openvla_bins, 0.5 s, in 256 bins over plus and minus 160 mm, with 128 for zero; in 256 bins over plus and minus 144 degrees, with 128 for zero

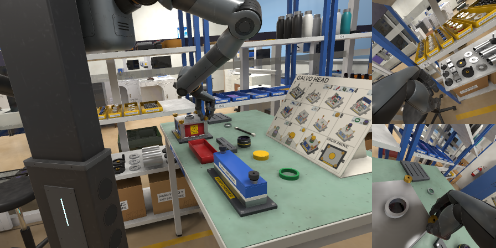R 89 -36 1083, 8 96 27, 77 -23 60, 19, tips 17 29 123, 25 63 125, 6 65 125, -13 42 58. L -565 17 1166, 10 96 27, 46 20 -87, 12, tips 16 -32 123, 25 -61 124, 6 -61 125, -13 -40 67. Base. Camera 377, -8 -96 -28

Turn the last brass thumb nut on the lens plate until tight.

128 128 128 129 142 132 10 128 126 129 128 129 128 128 128 128 128 128 130 128 128 128 128 128 128 33 128 128 128 128 128 128 128 128 128 128 128 128 128 128 128
